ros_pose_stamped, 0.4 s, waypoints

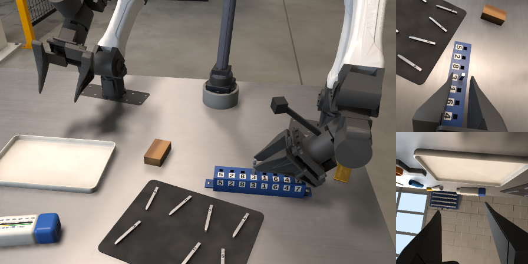R 285 -305 125, 82 7 -57, -26 93 -27, 75. L 316 163 69, 14 -69 -71, -98 -19 -1, 30. Camera 925 223 561, -78 -24 -58, -30 95 1
right_pose: {position: {x: 0.2852, y: -0.3051, z: 0.1249}, orientation: {x: -0.184, y: 0.867, z: -0.059, w: 0.460}}
right_gripper: {position: 0.0750}
left_pose: {position: {x: 0.3161, y: 0.1627, z: 0.0686}, orientation: {x: 0.711, y: -0.592, z: 0.295, w: 0.239}}
left_gripper: {position: 0.0297}

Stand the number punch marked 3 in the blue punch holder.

right_pose: {position: {x: 0.2851, y: -0.3052, z: 0.1248}, orientation: {x: -0.184, y: 0.867, z: -0.059, w: 0.460}}
left_pose: {position: {x: 0.3169, y: 0.1643, z: 0.0833}, orientation: {x: 0.712, y: -0.591, z: 0.293, w: 0.240}}
left_gripper: {position: 0.0417}
